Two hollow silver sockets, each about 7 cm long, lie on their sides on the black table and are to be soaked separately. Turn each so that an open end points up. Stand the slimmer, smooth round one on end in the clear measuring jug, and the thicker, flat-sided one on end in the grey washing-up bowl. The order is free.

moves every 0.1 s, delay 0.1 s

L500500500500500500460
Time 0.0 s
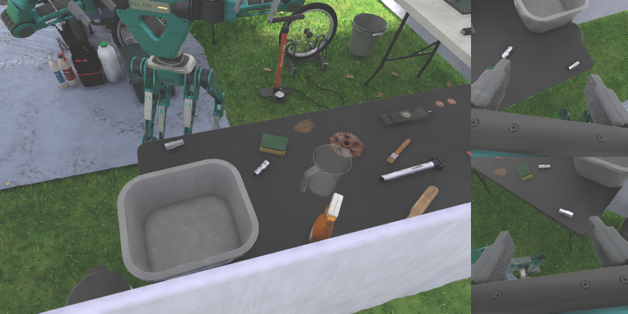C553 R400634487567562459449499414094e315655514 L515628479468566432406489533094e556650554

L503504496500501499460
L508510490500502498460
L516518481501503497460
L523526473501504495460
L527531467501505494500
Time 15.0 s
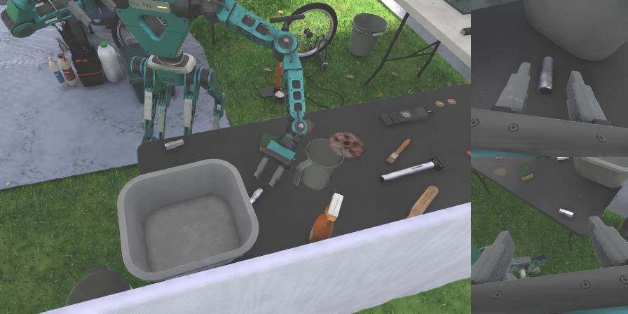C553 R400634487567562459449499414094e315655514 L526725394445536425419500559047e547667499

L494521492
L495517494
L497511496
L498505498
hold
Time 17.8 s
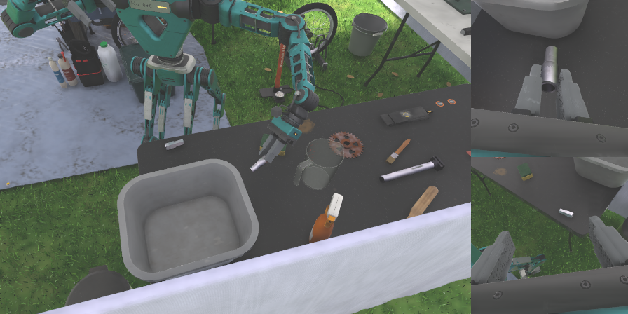C553 R400634487567562459449499414094e315655514 L527702404447569450458530586022e551654504

L513476512503510484500
L515477511502510484500
L518479509502510484500
L520479508503510484500
L521482507503509484500
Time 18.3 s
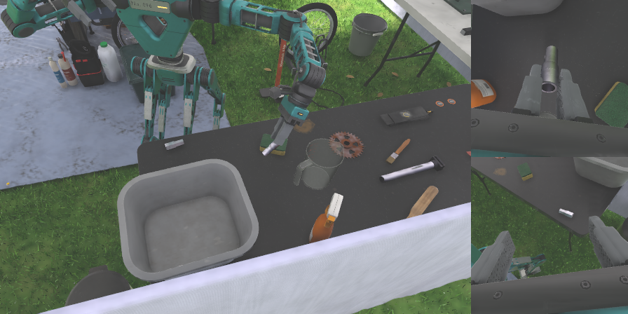C553 R400634487567562459449499414094e315655514 L536689410463585462486535593022e552650505

Re500500499 L523485506503509484500e496491493
L526488504503510484500
L527490501503510483500
L528494500503509483500
L528496499503508484500
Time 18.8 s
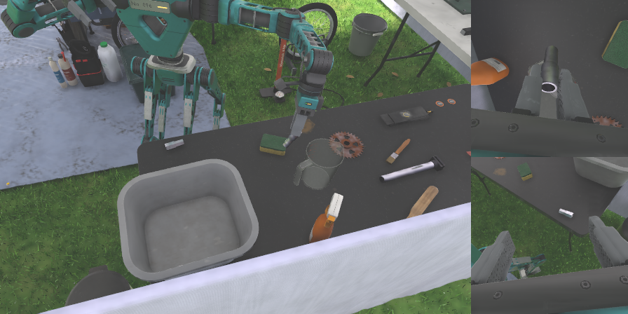C553 R400634487567562459449499414094e315655514 L550682412486595472514530594022e549646500

L528499497504509484500
L528501496504509483500
L528503495504509483500
L527504494504509484500
L525505494504508484500
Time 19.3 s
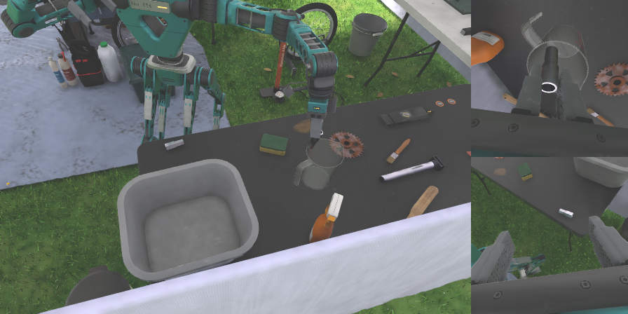C553 R400634487567562459449499414094e315655514 L565682410512597479537515592022e545644493

L523505494504508485500
L517503496503506489500
L511502497502504492500
hold
hold
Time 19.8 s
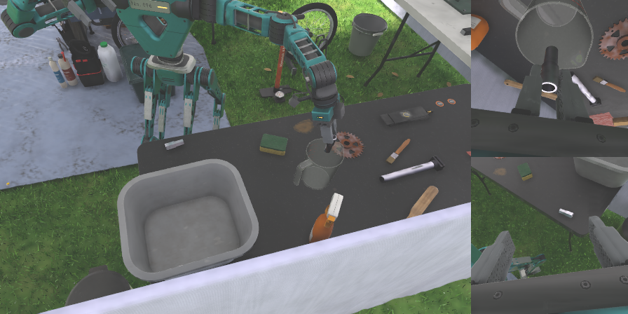C553 R400634487567562459449499414094e315655514 L575685408531594483549500587022e541644488

L500499500
hold
L500501500
L502509500
L504520499
L506534498
L507545497501500501500
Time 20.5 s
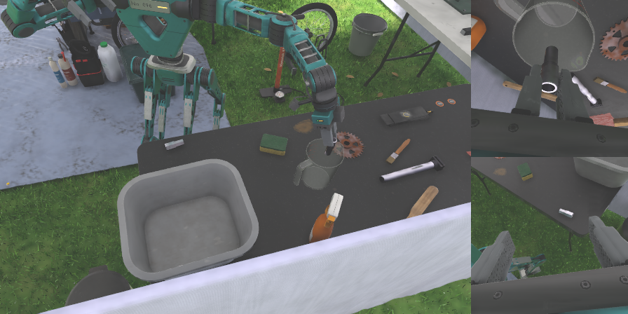C553 R400634487567562459449499414094e315655514 L576689407531594483549500587022e541645488

L508549496
L508549495500500501500
L507542496
L506533497
L504523498
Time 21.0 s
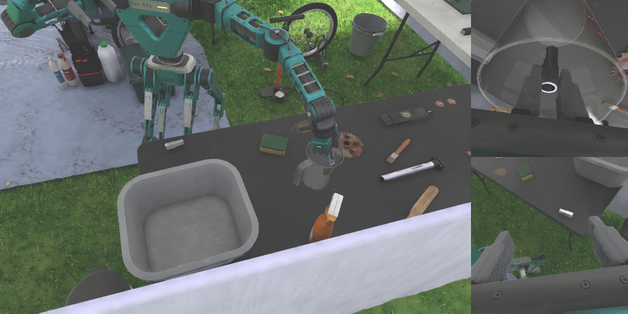C553 R400634487567562459449499414094e315655514 L580715405529594484549500587022e536655482

L502516499
L501510499
L501506499
hold
hold
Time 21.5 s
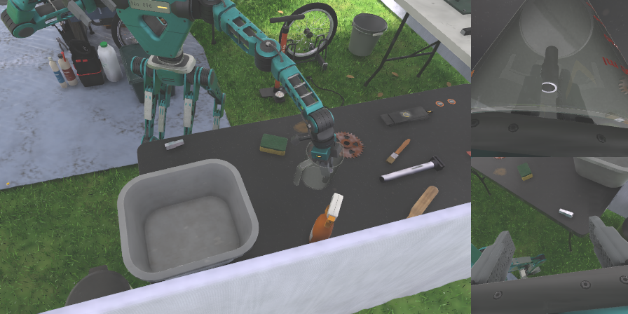C553 R400634487567562459449499414094e315655514 L581723405529594483549500587022e529660477

hold
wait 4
L500501500500500500510
L500501500500500500505
hold
hold
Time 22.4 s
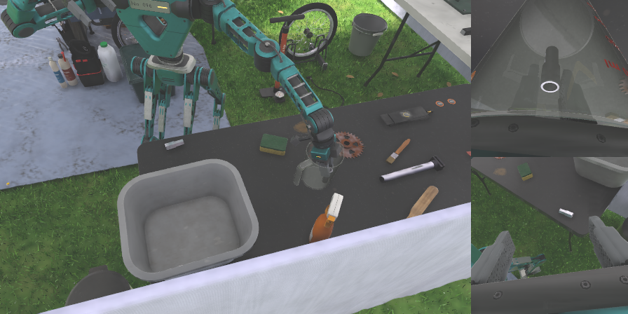C553 R400634487567562459449499414094e315655514 L581723405529594483549500587032e529660477

hold
hold
L500497500
L499492500
L497484501
